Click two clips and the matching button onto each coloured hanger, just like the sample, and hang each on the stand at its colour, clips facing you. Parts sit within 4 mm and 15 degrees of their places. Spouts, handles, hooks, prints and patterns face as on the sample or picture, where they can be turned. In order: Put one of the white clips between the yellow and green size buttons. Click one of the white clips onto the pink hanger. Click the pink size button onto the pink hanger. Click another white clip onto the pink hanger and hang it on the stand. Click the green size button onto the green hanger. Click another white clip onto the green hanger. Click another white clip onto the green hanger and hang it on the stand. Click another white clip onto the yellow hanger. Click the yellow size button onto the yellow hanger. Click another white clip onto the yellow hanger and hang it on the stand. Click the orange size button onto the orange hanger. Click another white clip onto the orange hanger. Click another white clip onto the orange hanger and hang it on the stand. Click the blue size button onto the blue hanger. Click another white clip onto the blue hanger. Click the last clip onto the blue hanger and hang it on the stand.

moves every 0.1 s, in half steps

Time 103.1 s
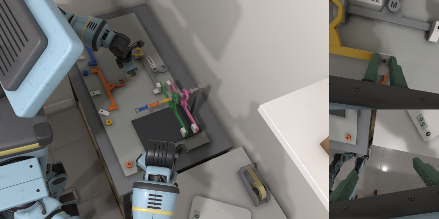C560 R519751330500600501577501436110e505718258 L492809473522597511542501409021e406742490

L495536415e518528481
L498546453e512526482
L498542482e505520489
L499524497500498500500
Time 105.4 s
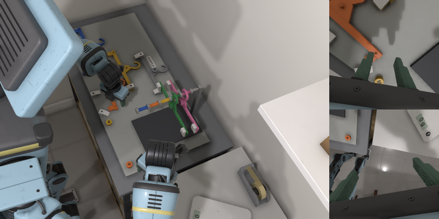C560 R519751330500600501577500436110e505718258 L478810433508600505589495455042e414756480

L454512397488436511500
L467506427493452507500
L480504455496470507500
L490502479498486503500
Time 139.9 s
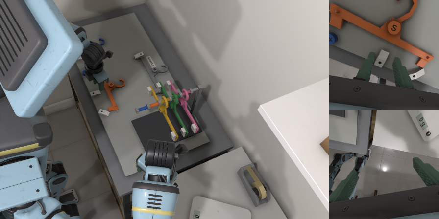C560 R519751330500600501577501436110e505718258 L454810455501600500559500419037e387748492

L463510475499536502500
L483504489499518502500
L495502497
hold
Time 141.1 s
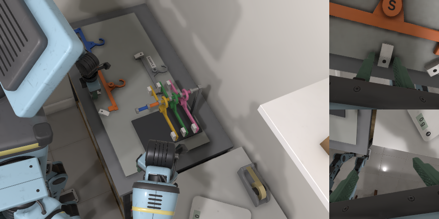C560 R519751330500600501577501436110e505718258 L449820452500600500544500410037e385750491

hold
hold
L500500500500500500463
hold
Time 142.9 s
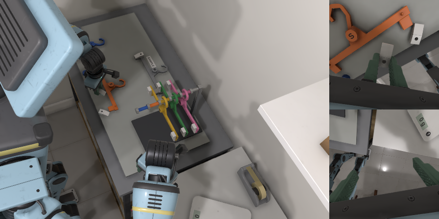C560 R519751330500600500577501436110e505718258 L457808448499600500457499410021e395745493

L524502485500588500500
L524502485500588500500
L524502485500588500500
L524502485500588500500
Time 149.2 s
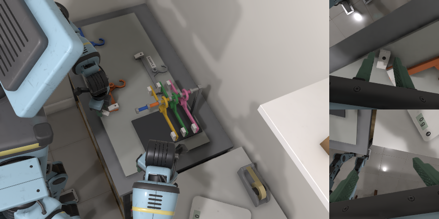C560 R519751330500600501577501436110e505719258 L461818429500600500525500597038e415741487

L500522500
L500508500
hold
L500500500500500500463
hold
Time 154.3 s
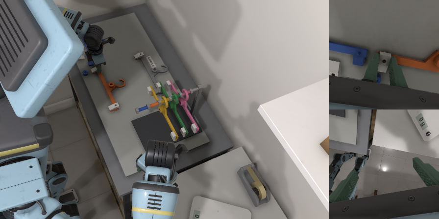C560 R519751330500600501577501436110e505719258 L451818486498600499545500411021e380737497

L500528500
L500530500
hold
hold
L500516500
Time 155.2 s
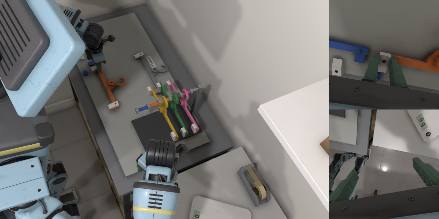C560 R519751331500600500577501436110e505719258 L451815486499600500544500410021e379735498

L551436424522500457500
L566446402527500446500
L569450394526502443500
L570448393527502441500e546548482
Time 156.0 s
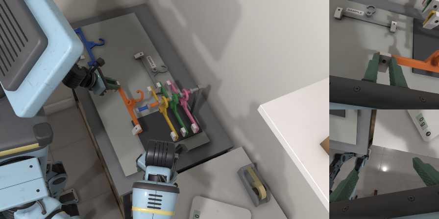C560 R519751330500600500577500436110e505718258 L479790443568564534545500411021e397754487

L582488396521500458500e594576414
L584496400520502460500e589562408
L584494412521502458500e577544414
L572470454524502454500e551518445
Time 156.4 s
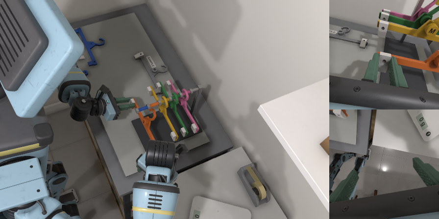C560 R519751330500600500577500436110e505719258 L497788422584534542545500411021e416768468

L555448496524502451500e528496480
L538450516520502460500e513490502
L522466515513500473500e508492503
L509484508507500486500
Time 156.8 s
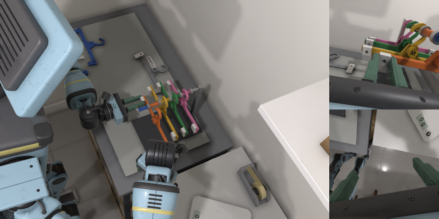C560 R519751331500600500577501436110e505719258 L506779422590505544544500410021e420767465

L503494502
hold
hold
L495496511499498502500
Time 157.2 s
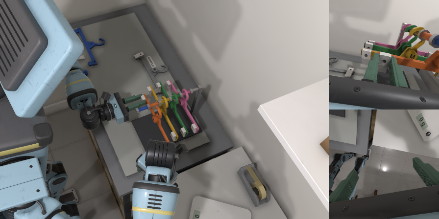C560 R519751330500600501577501436110e505718258 L506778423590500544544500410021e421767466

L492492523
L487492530
L485498533
L487508530
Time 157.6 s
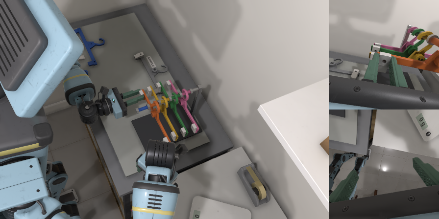C560 R519751330500600501577501436110e505718258 L504777428589501545545500411021e417765470

L489518524e484494516
L493524514
L496524507
L499520502
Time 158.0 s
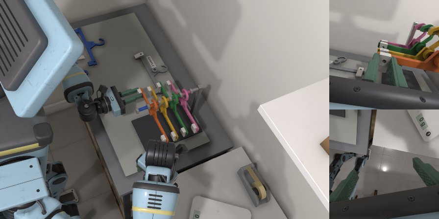C560 R519751330500600501577501436110e505718258 L502781432589501545545500411021e414765472

L500514500
hold
hold
hold
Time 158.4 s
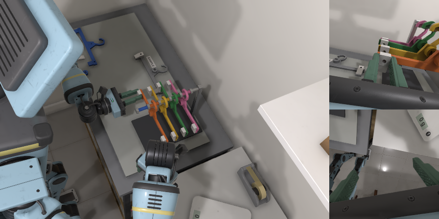C560 R519751330500600501577501436110e505718258 L502783432589501545545500411021e414766471

L500502500502500501522
hold
hold
hold
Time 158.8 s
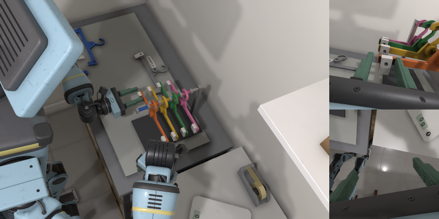C560 R519751330500600500577501436110e505719258 L502783432589501545545500411043e414766471

hold
hold
L486500493
L467500488499500502500
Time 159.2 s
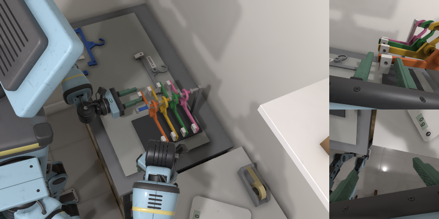C560 R519751330500600501577501436110e505718258 L500783431589502545545500411043e413766471

L438508492497500512500e471502514
L415518508494500527500e454492532
L408536544489502548500e432468558
L411548578484504564500e418438580
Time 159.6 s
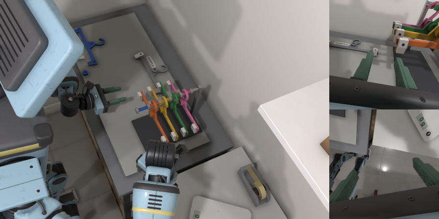C560 R519751330500600501577501436110e505719258 L485787434587522543543505410043e403764478

L414550592481506571500e413412583
L415550590481508571500e412400573
L417546584480508569500e415398558
L416544581480510566500e419402542
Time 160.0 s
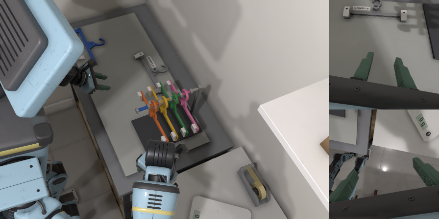C560 R519751330500600501577501436110e505719258 L464799455562572531532513406043e384744494

L416540578478512565500
L416540578478512565500
L417536577476512564500
L416534574474512560500
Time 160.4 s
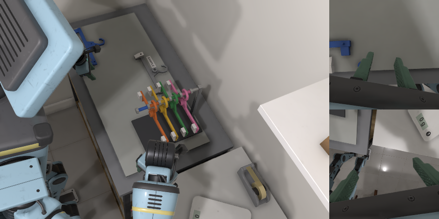C560 R519751330500600501577501436110e505719258 L448806470529595515519510402043e370728499

L425528565474512553500
L445520545482510538500
L470510523490506522500
L487504508495502511500
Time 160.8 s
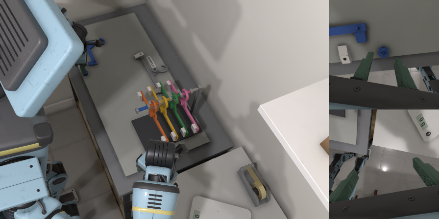C560 R519751330500600500577501436110e505719258 L436811480501600500510500401043e367725499

hold
hold
L500510500
L500522500
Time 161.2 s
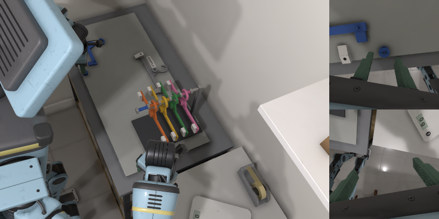C560 R519751330500600501577501436110e505719258 L436812481500600500510500401043e368725499

L500536500503502499500
L500542500
L500536500
L498524499
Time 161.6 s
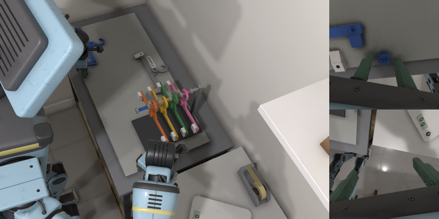C560 R519751330500600500577501436110e505719258 L436820480500600501509501400043e370729498

L499510502
hold
L500500500
L500500500500500500460
L500500500500500500460
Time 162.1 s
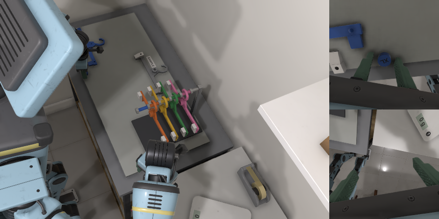C560 R519751330500600501577501436110e505719258 L436821481500600501509501400042e371729498

L500500500500500500464
hold
hold
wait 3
L500486500
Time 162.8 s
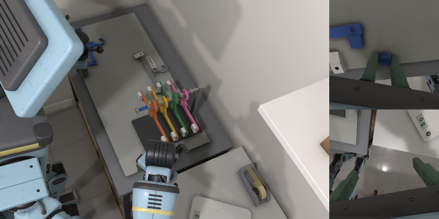C560 R519751330500600500577501436110e505719258 L436820480500600501509501400025e371729498

L500468500500498500500
L500444507500484500500
L500432517500466500500
L502452533498442499500
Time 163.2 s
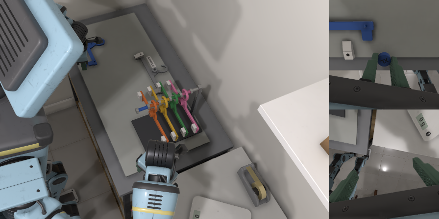C560 R519751330500600501577501436110e505719258 L436808483500600501527501404025e367725499

L503482543498422499500e492484502
L501500549498412499500
L503502550500412500500
L501504549500412500500
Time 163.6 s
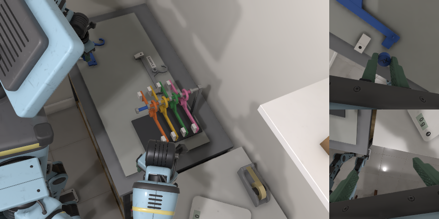C560 R519751330500600501577501436110e505719258 L437808494499600500580501440025e366723499

L502502547498412499500
L502504547498412499500
L502502547501412498500
L502502547501412498500
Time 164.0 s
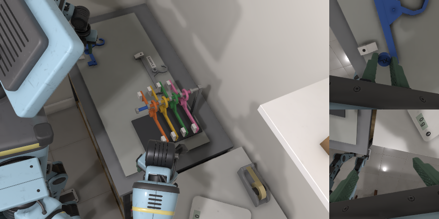C560 R519751330500600501577501436110e505719258 L437809504500600500600500501025e366724499

L504502548500410500500
L502504547500410500500e513500502
L501504549500412500500e513498502
L501502549500412500500
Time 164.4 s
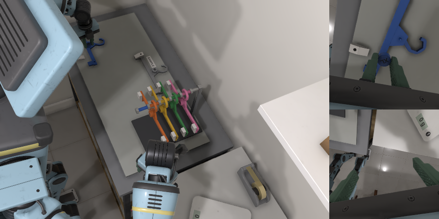C560 R519751330500600501577501436110e505718258 L438809514499600500577501563025e368724499

L502504547500412500500
L503502543501418498500
L502502540501428498500
L501502527500448500500
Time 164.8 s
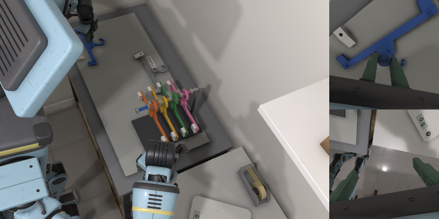C560 R519751330500600500577501436110e505718258 L438810523500600500530500595025e371726499

L500502517500468500500
L499500509500486500500
L499498502500496500500
L500500500
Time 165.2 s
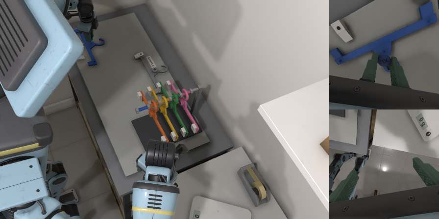C560 R519751330500600501577501436110e505718258 L438810525499600500521500598025e372726499

hold
hold
L500508500
L501518498
L503526499498500499500
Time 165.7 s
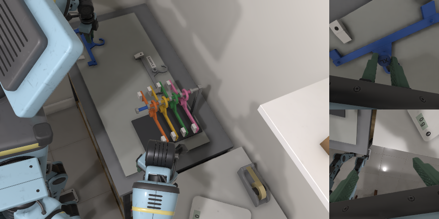C560 R519751330500600501577501436110e505718258 L438813525499600499521501598025e372727499

L503528499
L500524500
L497518501
L497516501
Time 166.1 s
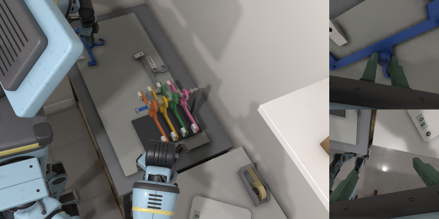C560 R519751330500600501577501436110e505718258 L438817525500600499521501598025e374729499

L498518499
L500512500
hold
hold
hold
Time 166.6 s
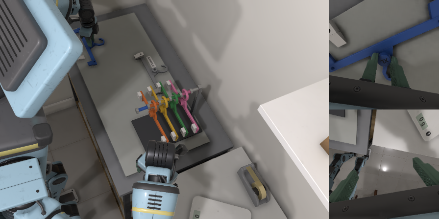C560 R519751330500600501577501436110e505718258 L438818525500600499521501598025e374730499

L499504502
L499500502500500500510
L499498502500498500507
hold
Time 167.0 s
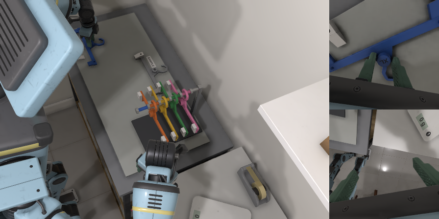C560 R519751331500600500577501436110e505719258 L438818525500600499520501598032e374730499

hold
hold
L500494500
L500486500
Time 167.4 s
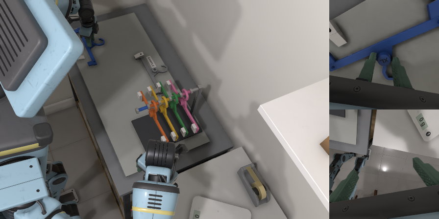C560 R519751330500600501577501436110e505718258 L438817525500600499520501598032e374729499

L501482498
L501484498
L500490500
L500496500
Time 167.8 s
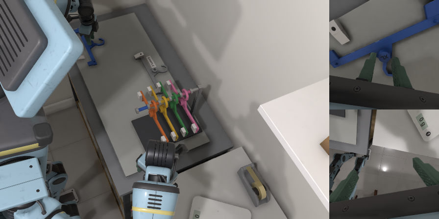C560 R519751330500600501577501436110e505718258 L438814525500600499520501598032e373728499

hold
L500500500500500500469
hold
hold
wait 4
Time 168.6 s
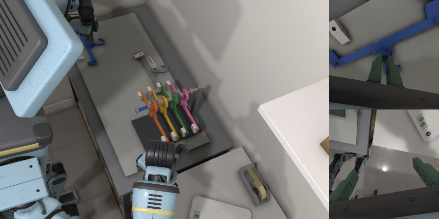C560 R519751330500600501577501436110e505718258 L438814525500600499520501598003e373728499

hold
L500502500
L500508500e506496502
L500516500
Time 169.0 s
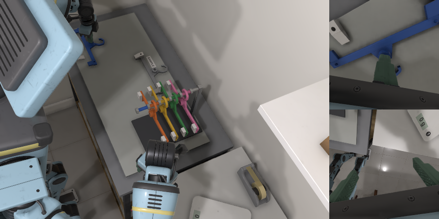C560 R519751330500600501577501436110e505718258 L438815525500600499520501598000e373728499

L500520500
L500522500
L498530499
L498536499
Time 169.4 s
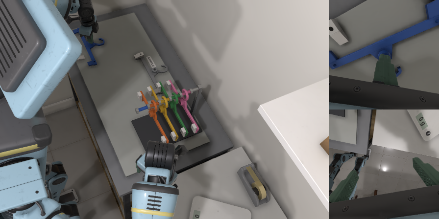C560 R519751330500600501577501436110e505718258 L438816525500600499519501598000e374728499

L498538499
L498538499499502502500
hold
hold
L500522500
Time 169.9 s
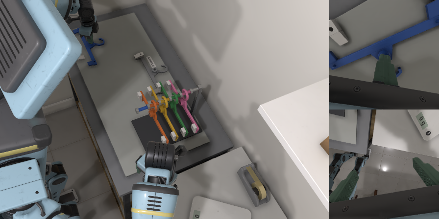C560 R519752330500600501577501436110e505719258 L438816525500600499520501598000e374728499

L500508500
L500492500
L500480500
L500480500
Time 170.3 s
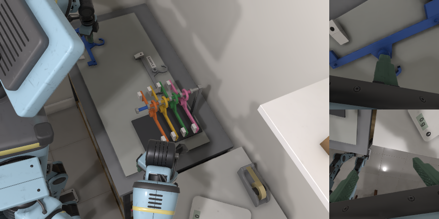C560 R519751331500600500577501436110e505719258 L438814525499600499520501598000e373727499

hold
hold
hold
hold
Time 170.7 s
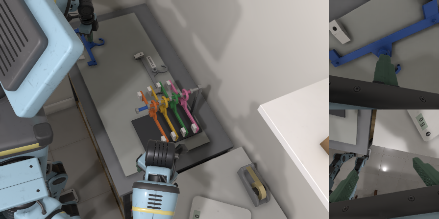C560 R519751330500600501577500436110e505718258 L438813525500600499520501598000e373727499

L499484497
L499470497500506500537
L495470489500532500500
L487482479500560500500
